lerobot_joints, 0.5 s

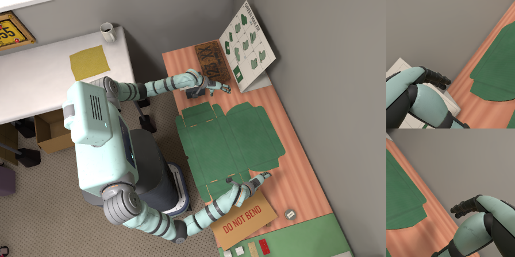R joints 23 26 -8 92 46 -60 16, 580 -242 978, 33 9 -94, 91 26 34, 81, tips 13 -10 103, 18 89 104, 3 90 105. L joints 18 25 -5 98 48 -63 14, 554 253 978, 33 -9 -94, -90 26 -34, 81, tips 13 10 103, 18 -89 104, 3 -90 105. Torso joints 365. Base. Camera 278 -418 2202, 6 39 -92, 96 -27 -5
{"right_j1.pos": 23.3, "right_j2.pos": 25.9, "right_j3.pos": -8.0, "right_j4.pos": 91.9, "right_j5.pos": 46.3, "right_j6.pos": -60.5, "right_j7.pos": 16.1, "right_grip.pos": 100, "right_thumb_x.pos": 12.6, "right_thumb_y.pos": -10.4, "right_thumb_z.pos": 103.3, "right_index_x.pos": 17.8, "right_index_y.pos": 89.0, "right_index_z.pos": 104.3, "right_middle_x.pos": 3.4, "right_middle_y.pos": 89.6, "right_middle_z.pos": 105.3, "left_j1.pos": 18.4, "left_j2.pos": 25.1, "left_j3.pos": -4.6, "left_j4.pos": 97.9, "left_j5.pos": 47.9, "left_j6.pos": -63.4, "left_j7.pos": 14.0, "left_grip.pos": 100, "left_thumb_x.pos": 12.7, "left_thumb_y.pos": 10.3, "left_thumb_z.pos": 103.3, "left_index_x.pos": 17.8, "left_index_y.pos": -89.0, "left_index_z.pos": 104.3, "left_middle_x.pos": 3.4, "left_middle_y.pos": -89.5, "left_middle_z.pos": 105.2, "t1.pos": 365.4, "forward.pos": 0.0, "left.pos": 0.0, "turn_left.pos": 0.0}

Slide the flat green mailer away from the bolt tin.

{"right_j1.pos": 21.9, "right_j2.pos": 24.7, "right_j3.pos": -9.6, "right_j4.pos": 86.9, "right_j5.pos": 44.1, "right_j6.pos": -53.0, "right_j7.pos": 11.7, "right_grip.pos": 100, "right_thumb_x.pos": 12.6, "right_thumb_y.pos": -10.3, "right_thumb_z.pos": 103.3, "right_index_x.pos": 17.8, "right_index_y.pos": 89.0, "right_index_z.pos": 104.3, "right_middle_x.pos": 3.4, "right_middle_y.pos": 89.6, "right_middle_z.pos": 105.3, "left_j1.pos": 16.7, "left_j2.pos": 24.0, "left_j3.pos": -6.2, "left_j4.pos": 93.1, "left_j5.pos": 45.6, "left_j6.pos": -55.9, "left_j7.pos": 9.4, "left_grip.pos": 100, "left_thumb_x.pos": 12.7, "left_thumb_y.pos": 10.3, "left_thumb_z.pos": 103.3, "left_index_x.pos": 17.8, "left_index_y.pos": -89.0, "left_index_z.pos": 104.3, "left_middle_x.pos": 3.4, "left_middle_y.pos": -89.5, "left_middle_z.pos": 105.3, "t1.pos": 365.4, "forward.pos": 0.1, "left.pos": 0.0, "turn_left.pos": 0.0}
